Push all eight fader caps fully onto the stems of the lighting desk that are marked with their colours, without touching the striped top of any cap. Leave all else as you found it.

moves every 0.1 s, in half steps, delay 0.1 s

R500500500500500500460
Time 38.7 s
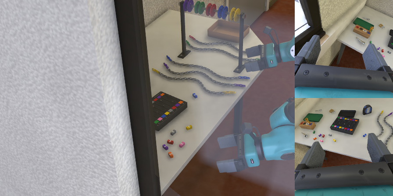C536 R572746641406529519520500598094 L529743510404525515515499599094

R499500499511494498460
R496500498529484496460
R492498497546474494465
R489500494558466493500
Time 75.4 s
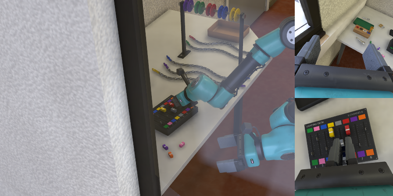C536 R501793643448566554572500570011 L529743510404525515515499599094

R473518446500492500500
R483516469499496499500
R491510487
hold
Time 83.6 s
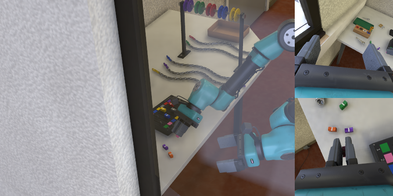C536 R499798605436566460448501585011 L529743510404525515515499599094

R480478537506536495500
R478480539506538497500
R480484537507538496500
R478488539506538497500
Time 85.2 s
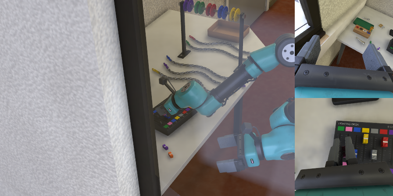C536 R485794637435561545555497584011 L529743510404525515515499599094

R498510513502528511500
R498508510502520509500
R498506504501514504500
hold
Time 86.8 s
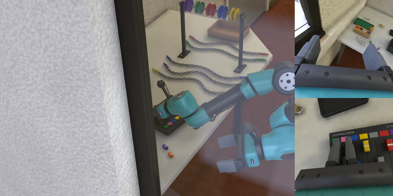C536 R480798642440556557569501573011 L529743510404525515515499599094

R501524499
R501516499
R501506499
R501504499
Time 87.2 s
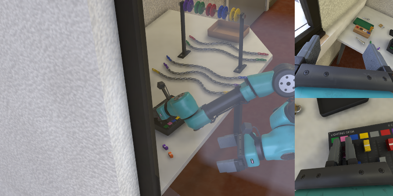C536 R480800642440556557569500573011 L529743510404525515515499599094

hold
hold
R500504500500500500510
R500504500500500500506
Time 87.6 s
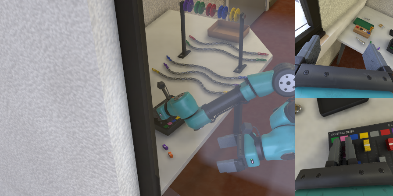C536 R480800642440556557569500573019 L529743510404525515515499599094

hold
hold
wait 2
R504478499499498499500 L495510510495504494460
R510456499499498496500 L489524524488508487460
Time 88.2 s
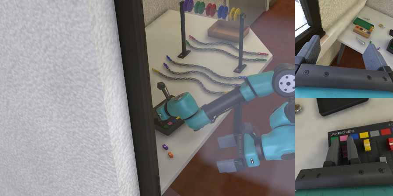C536 R480799641440556556568500573017 L529744510405527515516501599089

R523442501500498494500 L481536542482512481460
R540448496500498492500 L472544555481516476460
R558446498499498490500 L467548568481520474460
R570454496499498490500 L464552576483522475468
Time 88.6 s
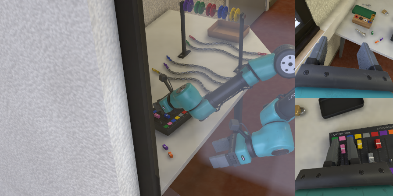C536 R486788641441558556567497574017 L524752520411542520526509596057

R584456500498498491500 L462554586485524478500
R589464497498498491500 L461554587490526480500
R595468497498498491500 L460552590491528481500
R599474496498498491500 L461552587494526484500
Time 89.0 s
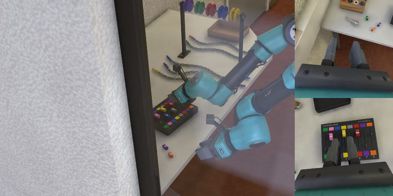C536 R504779640443562554566494575017 L515763538424558530545513588030

R601478498496500493500 L460550590495528486500
R601484498497500494500 L460550590496528487500
R601488498497500494500 L461550587501530489500
R601490498497500494500 L461552587501530489500
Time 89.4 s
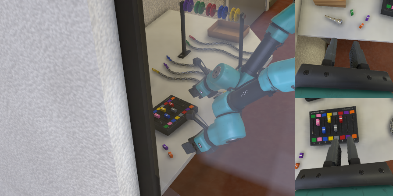C536 R526775639445565553564492576017 L507775558438566542564511576030

R601494495496500496500 L461552587502530490500
R602496496494500497500 L461554587505532493500
R602498496494502497500 L464556582507534496500
R601502498493502498500 L467558576509534498500
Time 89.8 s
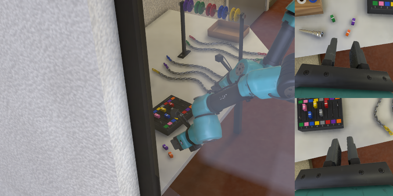C536 R548773638446568551564493577017 L498787577455569556581505559030

R594506499492502500500 L473556562511532498500
R581508500493504501500 L479548546513528499500
R558508498494504503500 L486532526510520502500
R538508500496504504500 L494520514507512502500
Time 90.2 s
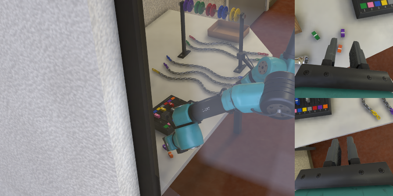C536 R567774637447570548565498576017 L493798589470565570592500539030

R517504501 L497510503504506502500
L499504499
hold
L500500500
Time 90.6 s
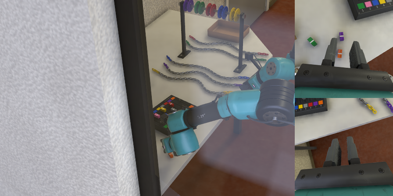C536 R570775638446569548566500575017 L493799591472563573594500535030

L500502500
R500500500 L497512500
L496524498500498500492
L496530498
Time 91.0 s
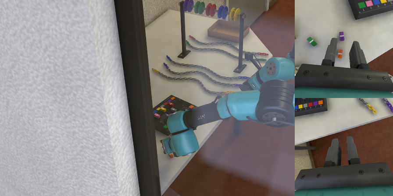C536 R570775637446569548566500575017 L492802591472563572593500536029

L497528500
L500526500
L500524500
L500516500
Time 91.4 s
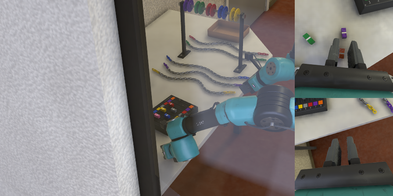C536 R570775637446569548566500575017 L492808590472563572593500536022

L500512500
hold
hold
L500498500500500500478
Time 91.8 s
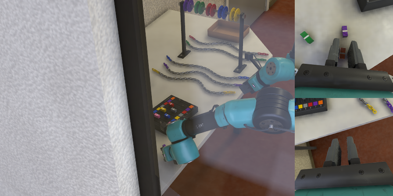C536 R570775638446569548566500575017 L492809590472563572593500536022

L500500500
hold
hold
hold
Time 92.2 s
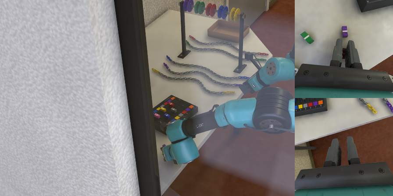C536 R570775638446569548566500575017 L492809590472563572593500536011

hold
L501486504504496502500
L504472513508492506500
L506464527511488509500
L508466539512484510500
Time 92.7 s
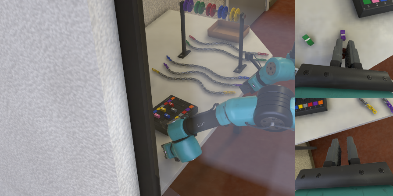C536 R570775638446569548566500575017 L493803595463557574590502543011

L512466549509482510500
L514470557508484509500
L515474564504484507500
L515478570503484506500
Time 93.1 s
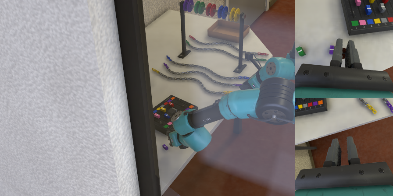C536 R570775637446569548566500575017 L495798606452551571584505553011

L519482577501486504500
L519486580500488503500
L519488583497488500500
L520492587496488498500
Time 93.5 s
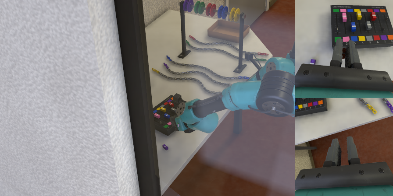C536 R570775637446569548566500575017 L499795623444550566578507562011

L521492594496490498500
L520496596497492497500
L519498599497492497500
L518502594496490496500
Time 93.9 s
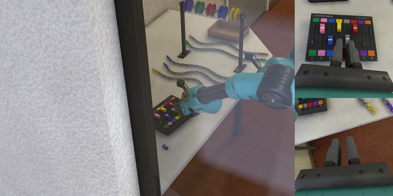C536 R570775638446569548566500575017 L504794644441553560574507567011

L515504579496490493500
L510506561498490489500
L508506547499494487500
L507506534499496490500
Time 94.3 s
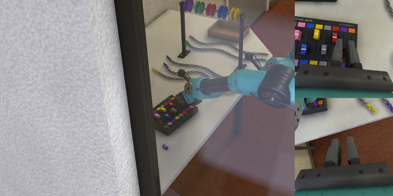C536 R570775638446569548566500575017 L507795659441560555570503571011

L502506520499496490500
L502504511499498493500
hold
L499500501
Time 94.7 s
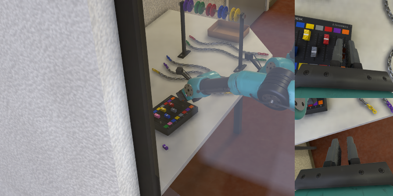C536 R570775638446569548566500575017 L508796662443563553569500573011

hold
hold
L488504516500498500500
L479510530
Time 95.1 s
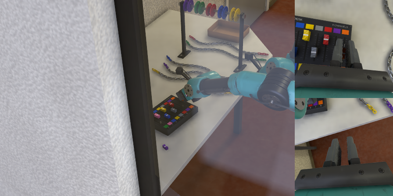C536 R570775637446569548566500575017 L506795663443563553568500573011

L485514525500498500500
L491508511
L498508504
L500512500
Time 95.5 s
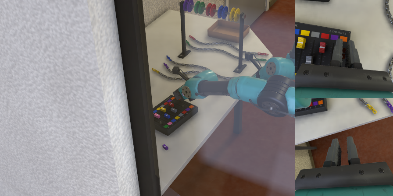C536 R570775637446569548566500575017 L504798667443563552568500574011

L500514500
L500516500
L500520500
L501524499
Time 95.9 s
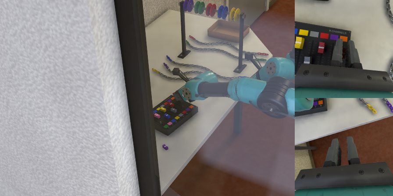C536 R570775637446569548566500575017 L504799667442562553568500574011

L501518499
L501506499
L501504499
hold
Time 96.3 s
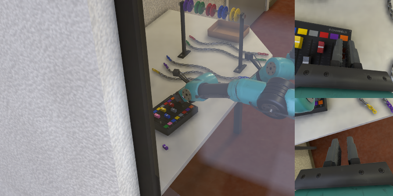C536 R570775637446569548566500575017 L504800667442563553568500574011

hold
L500504500500500500510
L500504500500500500506
hold
hold
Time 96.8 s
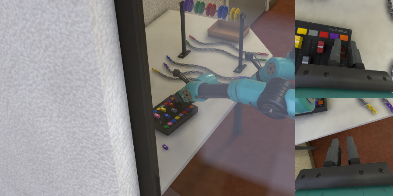C536 R570775638446569548566500575017 L504801667442563553568500574017

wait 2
L500482497
L499468493501500504513
L496468487501498510500
L494482478499498511500
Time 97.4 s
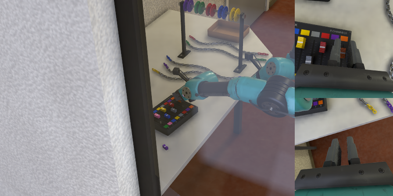C536 R570775638446569548566500575017 L504797665441561553567502574022

L494486470501498513500
L492488464502500511500
L492488461501502510500
L489490456502502509500
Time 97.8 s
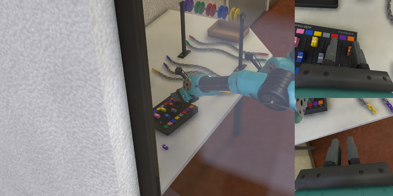C536 R570775638446569548566500575017 L502794659435555553567507574030

L488490451504504507500
L486496446501504504500
L482496430501504501500
L480498418501506499500
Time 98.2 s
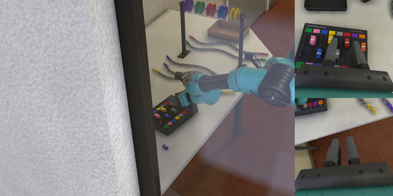C536 R570775638446569548566500575017 L499792647435551556569508572030

L475500407503506497500
L475506407502504496500
L476508408503504497500
L479510411503506497500
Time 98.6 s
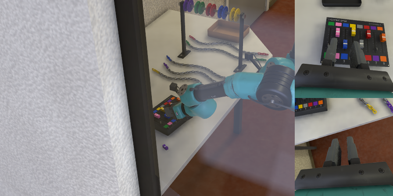C536 R570775638446569548566500575017 L494792628438551560572506570030

L482514424502508496500
L486512443499508496500
L487516453497508494500
L488516457497508494500
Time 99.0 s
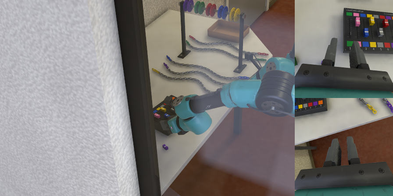C536 R570775638446569548566500575017 L490795612443552564576503565030

L488518463495510491500
L489520467493510490500
L493520477492508491500
L494520481492506494500
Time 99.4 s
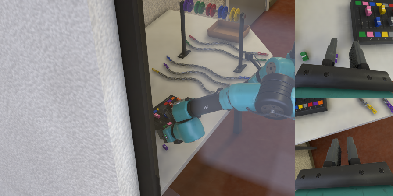C536 R570775637446569548566500575017 L487799604452558566581500559030

L496514487493504495500
L498510491496502496500
L499504499497502497500
hold
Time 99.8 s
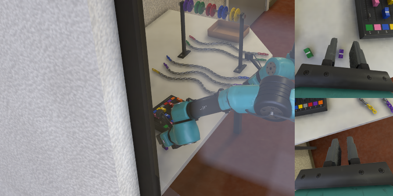C536 R570775638446569548566500575017 L486802602456563564582500557030

hold
hold
L500512500500498500492
L500524500
